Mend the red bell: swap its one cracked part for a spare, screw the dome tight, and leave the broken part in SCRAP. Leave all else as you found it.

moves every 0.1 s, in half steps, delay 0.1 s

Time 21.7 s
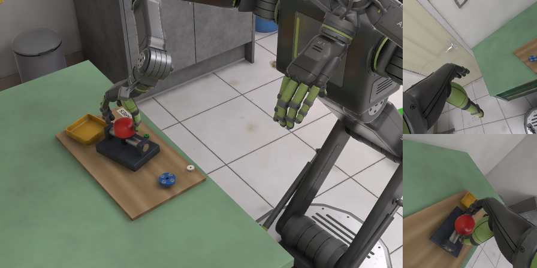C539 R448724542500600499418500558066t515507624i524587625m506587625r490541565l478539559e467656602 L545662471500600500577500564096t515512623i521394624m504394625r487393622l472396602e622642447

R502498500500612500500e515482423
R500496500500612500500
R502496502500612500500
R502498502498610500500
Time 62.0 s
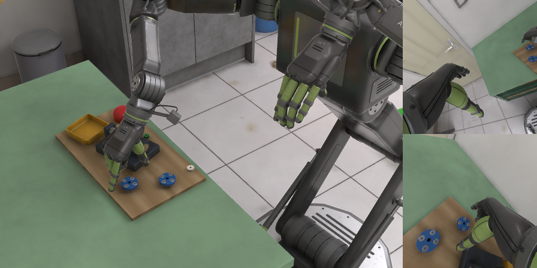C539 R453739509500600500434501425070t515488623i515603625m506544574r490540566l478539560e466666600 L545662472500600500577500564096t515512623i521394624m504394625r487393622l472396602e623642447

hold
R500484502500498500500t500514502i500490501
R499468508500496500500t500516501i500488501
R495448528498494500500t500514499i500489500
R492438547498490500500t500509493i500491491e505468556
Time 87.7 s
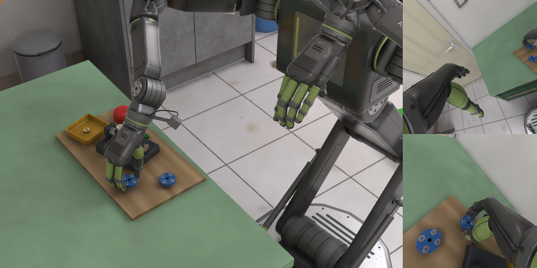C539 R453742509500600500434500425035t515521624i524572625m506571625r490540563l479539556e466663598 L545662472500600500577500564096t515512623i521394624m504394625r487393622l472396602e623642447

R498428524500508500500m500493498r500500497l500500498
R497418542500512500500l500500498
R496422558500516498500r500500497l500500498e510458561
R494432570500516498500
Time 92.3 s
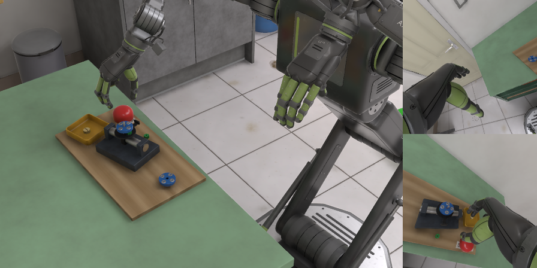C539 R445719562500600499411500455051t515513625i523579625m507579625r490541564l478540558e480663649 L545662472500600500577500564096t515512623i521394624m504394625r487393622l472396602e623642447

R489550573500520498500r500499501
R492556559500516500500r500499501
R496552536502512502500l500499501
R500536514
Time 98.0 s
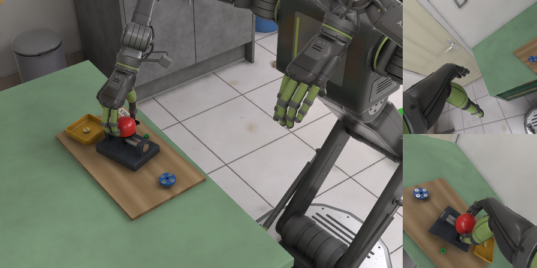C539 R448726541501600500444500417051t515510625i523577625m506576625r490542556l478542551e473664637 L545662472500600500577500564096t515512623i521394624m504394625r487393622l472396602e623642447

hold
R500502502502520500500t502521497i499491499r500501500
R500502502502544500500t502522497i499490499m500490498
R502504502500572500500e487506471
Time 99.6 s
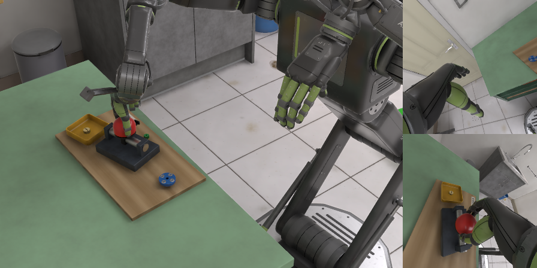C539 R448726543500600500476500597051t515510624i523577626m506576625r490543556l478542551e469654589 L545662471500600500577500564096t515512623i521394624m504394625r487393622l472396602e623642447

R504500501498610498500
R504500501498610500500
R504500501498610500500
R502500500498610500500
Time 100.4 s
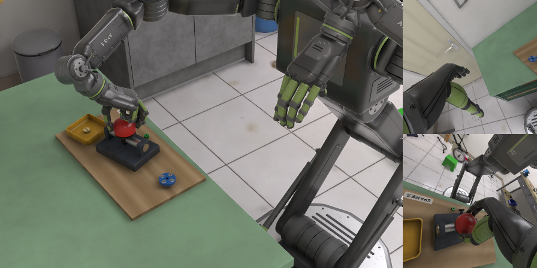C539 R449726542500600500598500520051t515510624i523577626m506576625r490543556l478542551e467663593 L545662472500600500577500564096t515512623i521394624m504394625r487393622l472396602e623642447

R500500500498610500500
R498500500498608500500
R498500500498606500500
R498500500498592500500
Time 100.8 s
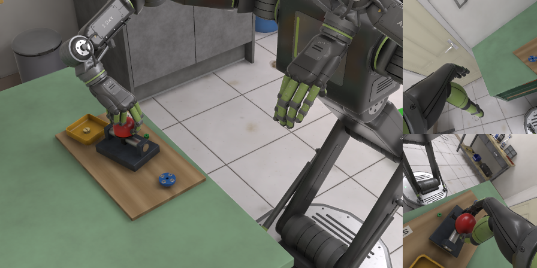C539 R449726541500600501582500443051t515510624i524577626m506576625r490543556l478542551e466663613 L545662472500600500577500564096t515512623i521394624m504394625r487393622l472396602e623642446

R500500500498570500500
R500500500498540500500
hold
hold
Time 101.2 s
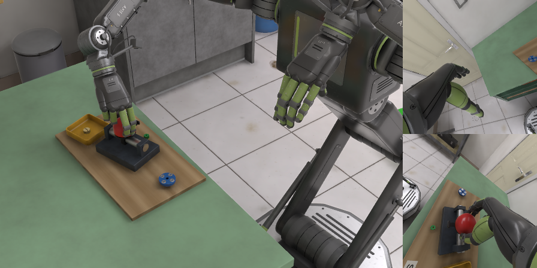C539 R448726541501600500542500409051t516510624i524577626m506576625r490543556l478542551e469661626 L545662472500600500577500564096t515512623i521394624m504394625r487393622l472396602e623642446

hold
Rt501517498i499493499m500492498
R502500500500498500500t500506500i500497500m500497500
R502498500t500499500i500501500m500501500
R502494502500496500500t500497500i500503500m500503500
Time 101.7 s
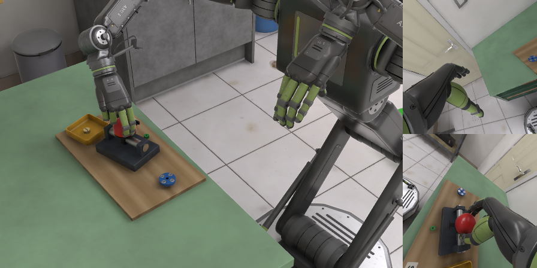C539 R448726541501600500542499409053t516510625i524577626m506576626r490543556l478542551e469661627 L545662472500600500577500564096t515512623i521394624m504394625r487393622l472396602e623642446

R502492502500490502500t500495500i500505500m500505500
R502492500500478502500t499494500i500510500m500511500r500499502l501498502
R504492501502450500500t499498500i500508500m500509500r500498506l500499503
R502492500502422500500t499501500i500504500m500505500r500499504l501498506
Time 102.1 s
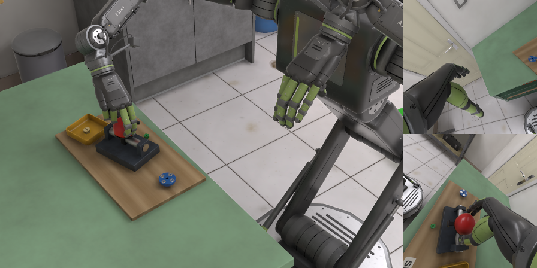C539 R448725542500600500553500415066t516504625i524585626m506585626r490542557l478541552e469661625 L545662472500600500577500564096t515512623i521394624m504394625r487393622l472396602e623642447

R502496498500402500500t500503500r500499503l500499503
R502498498500392500500t500502500r500500502l501498503
R504496501500390500500l500499503
R504496503502388502500r500500502
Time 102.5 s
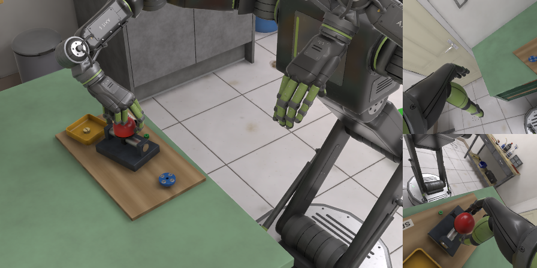C539 R448725541501600500596499472066t515506625i524587626m506587626r490541562l479539557e466664607 L545662472500600500577500564096t515512623i521394624m504394625r487393622l472396602e623642447

R504496503502386502500r500500502
R504496503502388502500r500500502l500500501e514488421
R502496500502388502500r500500502
R502496502502386502500e514468454
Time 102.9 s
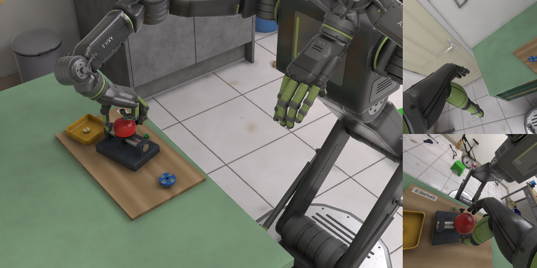C539 R448725542500600499585500552066t515506625i524587626m506587626r490541564l478539559e467664588 L545662472500600500577500564096t515512623i521394624m504394625r487393622l472396602e623642447

R502498502502388500500r500499501
R501496504502390500500
R500498502502388500500e504468511
R500498502500388502500
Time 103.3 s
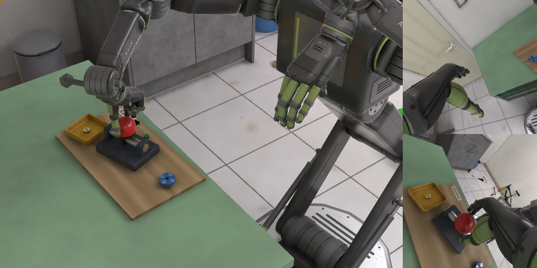C539 R448724542500600500519500598066t515506625i524587626m506587626r490540566l478539559e470657583 L545662471500600500577500564096t515512623i521394624m504394625r487393622l472396602e623642447

R500498502500388500500
R501498504500388500500
R501500504502390500500
R502498502500390500500
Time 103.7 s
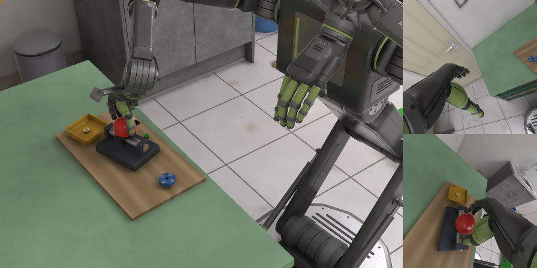C539 R448724542500600500439500579066t515506625i524587626m506587626r490540566l478539559e469651592 L545662472500600500577500564096t515512623i521394624m504394625r487393622l472396602e623642447

R500498502500390500500
R502498502500388500500
R502500502500388500500
R502500502500390500500e509536613
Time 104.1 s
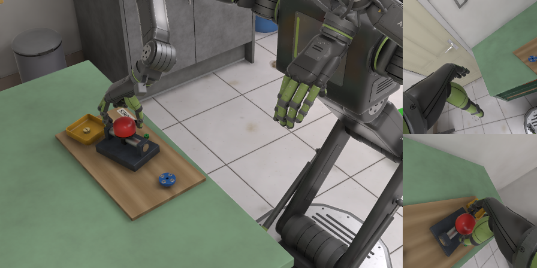C539 R448724542501600500400501508066t515506625i524587626m506587626r490540566l478539559e469649610 L545662472500600500577500564096t515512623i521394624m504394625r487393622l472396602e623642447

R501500504500394500500
R499500504500398500500
R498502502498412502500
R498504502498426500500
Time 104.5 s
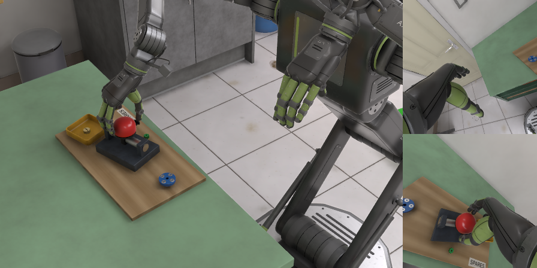C539 R449725542500600501423501436066t515506625i524587626m506587626r490540566l478539559e472656631 L545662472500600500577500564096t515512623i521394624m504394625r487393622l472396602e623642447

R500504502500454500500
R500500500
hold
hold
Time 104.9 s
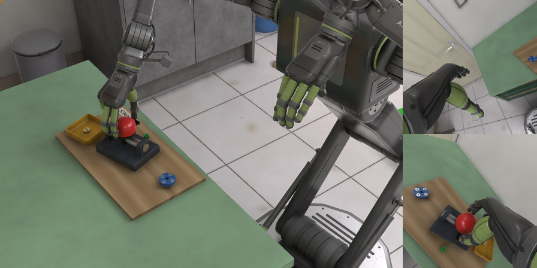C539 R448726542500600500444500417066t515506625i524587626m506587626r490540566l478539559e473658636 L545662472500600500577500564096t515512623i521394624m504394625r487393622l472396602e623642447

Rt500503500i500499500m500496500
R502500502t500504500i500497500m500495500
R502500502500502500500t500504500m500495500
R502500502500504500500t500504500i500497500m500495500
R502498500500510500500t500504500i500497500m500494500
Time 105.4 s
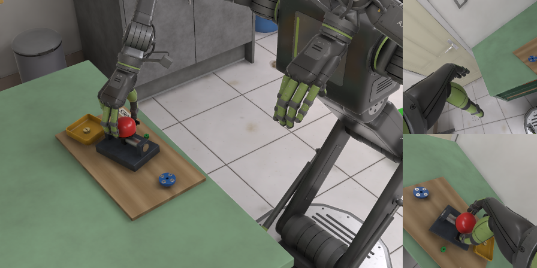C539 R448726542500600500443500418060t515510625i524585626m506583626r490540566l478539559e473658636 L545662472500600500577500564096t515512623i521394624m504394625r487393622l472396602e623642447

R504498501500520500500t500504500i500496500m500499500
R504498501500548500500t500499500e491510482
R504498501500576500500i500496499m500500499
R502498500500596500500t500506499i500497499m500494498
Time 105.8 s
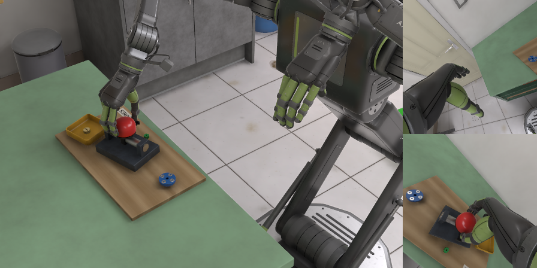C539 R448726542501600500428501430055t515512625i524582626m506582626r490540566l478539559e473659635 L545662472500600500577500564096t515512623i521394624m504394625r487393622l472396602e623642447

R502496500500610500500t501515498i499494499m500491498r500500497l501501498
R502496500500614502500t501521497i499491499m500488498
R502496498500614502500r500500497l501501497e485482388
R500496500500614500500t501521497i499490499m500488498r500500497e493482387
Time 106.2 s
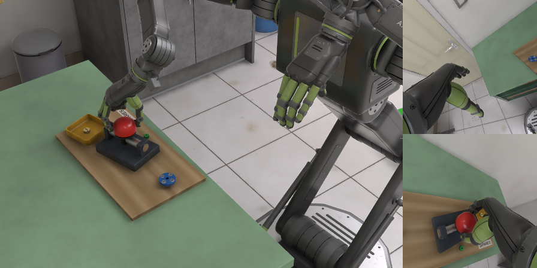C539 R448726543501600500400501499052t515513624i524581625m506579625r490540563l479540558e468658618 L545662472500600500577500564096t515512623i521394624m504394625r487393622l472396602e622642447

R500494500500612500500r500500497l500500498
R502494500500612500500r500500497l500500498e503502409
R502496500500612500500e510492417
R500496500500612500500r500501497l500501498e515486425
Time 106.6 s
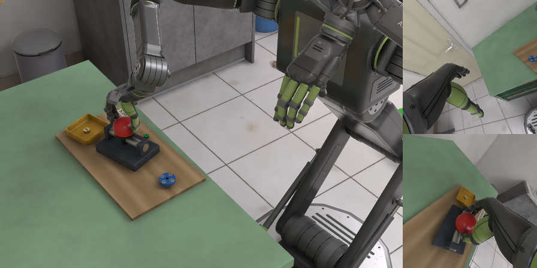C539 R448726542500600500432500573051t514513624i524579625m506579626r490540560l479540555e467656597 L545662471500600500577500564096t515512623i521394624m504394625r487393622l472396602e623642446

R500494502498614500500e513494439
R500494502498614500500
R500494502498612500500t503522496r499501498l500501498
R500496502498610500500
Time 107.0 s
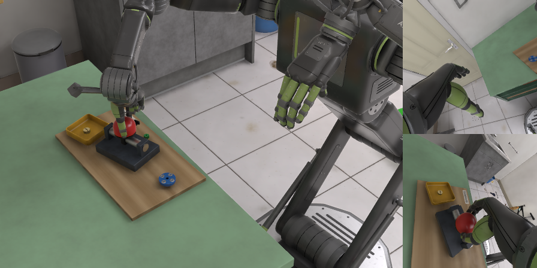C539 R449726542500600500509500600051t514513624i524579625m506579626r490541558l479541553e469656584 L545662471500600500577500564096t515512623i521394624m504394625r487393622l472396602e623642447

R500496502498612500500
R499494504498614500500t503522497r500502499
R499496504498614500500
R499496504498612500500e489502555
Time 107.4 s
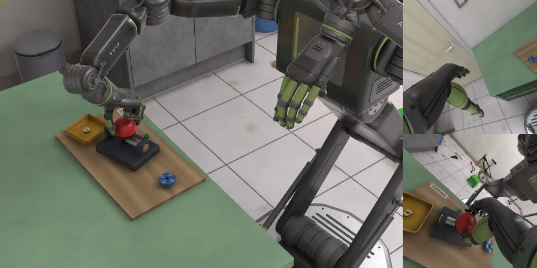C539 R449726542500600501579499561051t515513624i524579625m506579626r490542556l478542551e468662585 L545662471500600500577500564096t515512623i521394624m504394625r487393622l472396602e623642447

R499496504498614500500
R499496504498612502500
R499496506498614502500
R499496506496614499500
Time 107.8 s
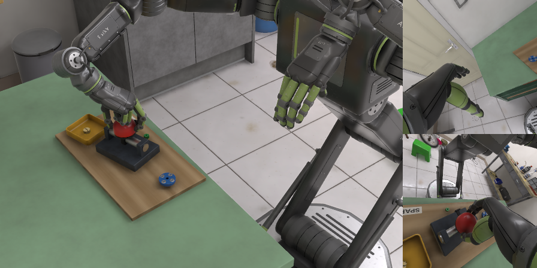C539 R448726542500600501599500483051t514513624i524579625m506579626r490543556l478542551e466662600 L545662471500600500577500564096t515512623i521394624m504394625r487393622l472396602e623642447

R499498504496612499500
R499498504498596500500
R501496504498574500500
R502496502498542502500t505521496m499488497
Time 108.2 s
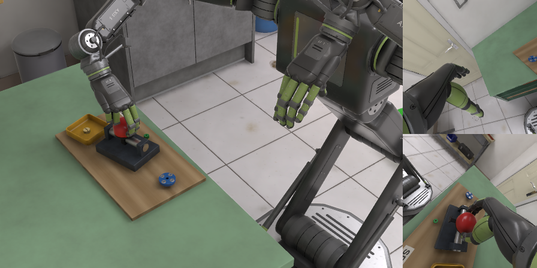C539 R448726542501600501558500419051t514514624i524580625m506579626r490543556l478542551e468661622 L545662472500600500577500564096t515512623i521394624m504394625r487393622l472396602e623642447

R502496502498514502500
hold
hold
Rt502515498i499492499m501491498
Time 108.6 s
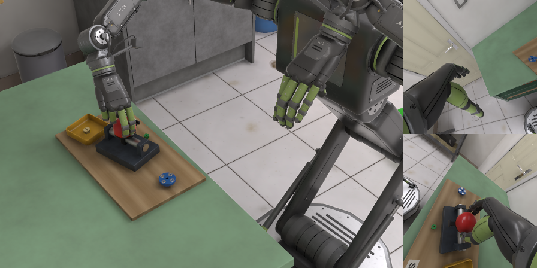C539 R448726542501600500542500409051t516514624i524580625m505579626r490543556l478542551e470660627 L545662472500600500577500564096t515512623i521394624m504394625r487393622l472396602e623642447

Rt500505500i500497500m500497500
R504494503t500499500i500501500m500501500
R504492503500496500500t500497500i500503500m500503500
R502490502500490502500t500495500i500505500m500505500
R500490500498480502500t500493500i500507500m501507499r500498504l501498502
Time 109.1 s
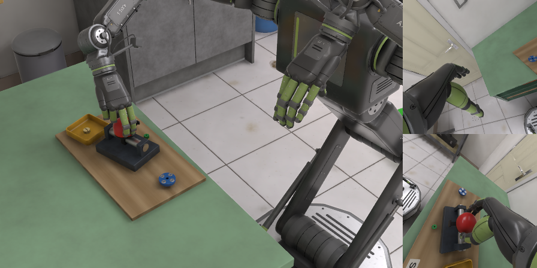C539 R448726542501600501544500410056t515512624i524583625m505582626r490543556l478542551e470660627 L545662472500600500577500564096t515512623i521394624m504394625r487393622l472396602e623642447

R500492500500452500500t500495500i500503500m501505499l501497503
R502494500500422500500t500498500m501502500r500498507l501498506
R502496498500402502500r500500504
R502498498500392502500m500499500r500500503
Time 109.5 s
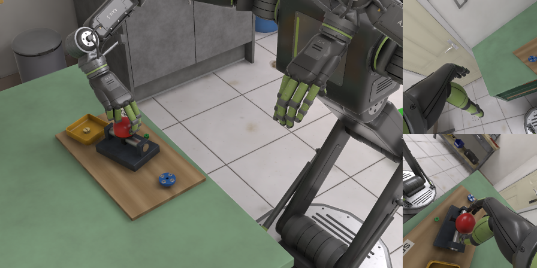C539 R448724543500600500577500436066t515506625i524587625m506588625r490541561l479539556e467661619 L545662472500600500577500564096t515512623i521394624m504394625r487393622l472396602e623642447

R504496501502390500500r500500502l500500502
R504496501502388500500r500500502l500500502
R504496501502388502500r500500502
R502498502502388502500
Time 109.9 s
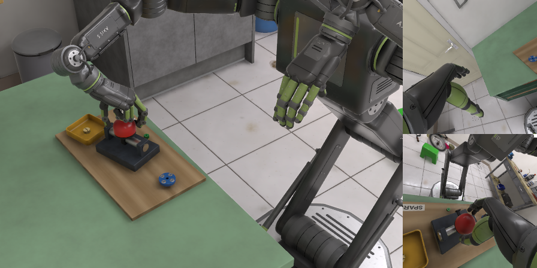C539 R448724542501600499599499513065t515506625i524587625m506587625r490541564l479539559e466663597 L545662472500600500577500564096t515512623i521394624m504394625r487393622l472396602e623642447

R502498502502386502500r500499501e514482440
R502498502502388502500r500499501e514468456
R502496502502388502500e513460474
R500496502502390502500
